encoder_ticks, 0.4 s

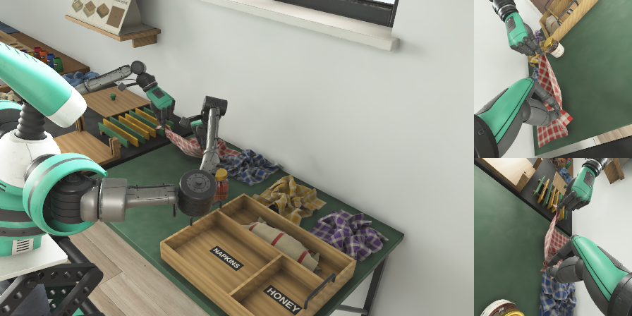R joints 97 36 -65 84 94 -73 -36, 619 -77 146, 16 -3 -99, 21 98 0, 0, tips 14 39 125, 16 53 126, 7 45 63, -10 43 56, -22 42 51. L joints 94 41 -60 79 101 -80 -52, 620 146 142, 15 1 -99, -9 100 0, 0, tips 16 -36 125, 18 -50 125, 6 -45 63, -10 -43 56, -22 -42 51. Torso joints 138. Base. Camera -244 -1051 888, 62 58 -52, 70 -71 5
3154,2462,1311,3000,3121,1213,1635,0,14,39,125,16,53,126,7,45,63,-10,43,56,-22,42,51,3120,2518,1367,2947,3192,1135,1456,0,16,-36,125,18,-50,125,6,-45,63,-10,-43,56,-22,-42,51,138,0,0,2048

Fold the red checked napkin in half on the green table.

3064,2414,1380,2943,3064,1179,1602,0,17,59,117,20,33,118,7,45,63,-10,43,56,-22,41,51,3038,2460,1441,2881,3128,1095,1426,0,17,-57,118,20,-32,117,6,-45,63,-11,-42,56,-21,-42,51,179,0,0,2048
